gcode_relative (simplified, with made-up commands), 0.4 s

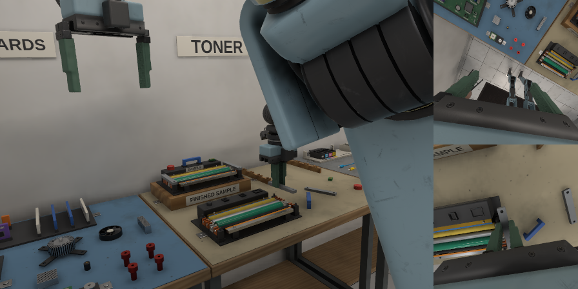R 444 -228 71, 0 0 -100, -22 -98 0, 15. L 425 284 387, 0 0 -100, 0 -100 0, 110. Base. Camera -39 533 384, 68 -70 -21, -73 -69 -5

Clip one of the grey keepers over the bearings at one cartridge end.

T1 G91 G1 X-22.8 Y23.0 Z-6.4 A0.3 B0.0 C-2.3 S0.5
